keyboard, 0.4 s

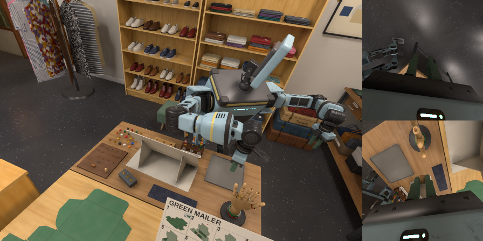R 290 604 489, -4 100 2, -49 0 -87, 14. L 858 673 749, -1 100 -1, 22 -1 -98, 23. Base. Camera 1703, 6 60 80, 100 -10 0

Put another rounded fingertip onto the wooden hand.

R> x14 B 0 8 1.2
